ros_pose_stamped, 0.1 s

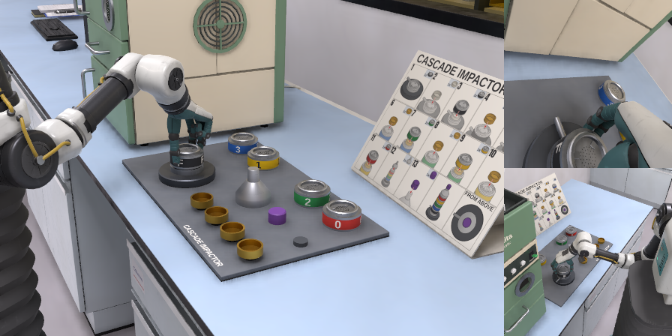R 451 -258 67, 0 0 -100, 99 14 0, 64, tips 15 7 125, 24 86 125, 6 87 125, -10 43 56, -22 41 51. Base. Camera -551 -1095 581, 77 51 -39, 56 -83 0
pose: {position: {x: 0.4514, y: -0.2577, z: 0.0672}, orientation: {x: -0.654, y: -0.756, z: 0.001, w: 0.000}}
gripper: {position: 0.0643}
thumb: {thumb_x: 0.0151, thumb_y: 0.0071, thumb_z: 0.1247}
index: {index_x: 0.0240, index_y: 0.0860, index_z: 0.1254}
middle: {middle_x: 0.0061, middle_y: 0.0867, middle_z: 0.1253}
ring: {ring_x: -0.0100, ring_y: 0.0433, ring_z: 0.0558}
little: {little_x: -0.0216, little_y: 0.0414, little_z: 0.0511}
base: {forward: 0.0000, left: 0.0000, turn_left: 0.000}

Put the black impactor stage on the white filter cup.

pose: {position: {x: 0.4512, y: -0.2577, z: 0.0646}, orientation: {x: -0.654, y: -0.756, z: 0.001, w: 0.000}}
gripper: {position: 0.0498}
thumb: {thumb_x: 0.0157, thumb_y: 0.0323, thumb_z: 0.1218}
index: {index_x: 0.0228, index_y: 0.0732, index_z: 0.1246}
middle: {middle_x: 0.0060, middle_y: 0.0725, middle_z: 0.1233}
ring: {ring_x: -0.0101, ring_y: 0.0436, ring_z: 0.0555}
little: {little_x: -0.0211, little_y: 0.0414, little_z: 0.0511}
base: {forward: 0.0001, left: 0.0000, turn_left: 0.000}
